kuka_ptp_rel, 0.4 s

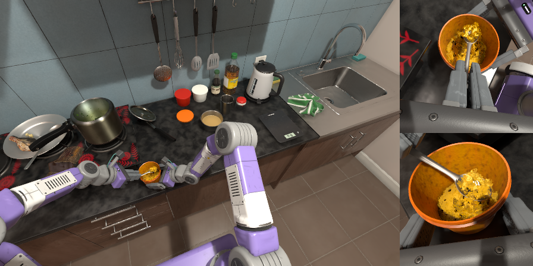R joints 5 59 4 114 126 36 -10, 505 25 844, 48 71 -52, 83 -56 0, 86. L joints 29 42 30 108 -4 25 103, 495 89 919, 20 -58 -79, -95 -32 0, 8. Torso joints 228. Camera 42 -27 1663, 60 -23 -77, -36 -93 0

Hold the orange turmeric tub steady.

R: PTP_REL {A1 0.04, A2 0.01, A3 0.01, A4 -0.02, A5 -0.07, A6 0.00, A7 0.04}
R: GRIP(76.7)
L: PTP_REL {A1 5.88, A2 1.30, A3 4.55, A4 1.00, A5 1.95, A6 -0.63, A7 -4.81}
L: GRIP(0.0)
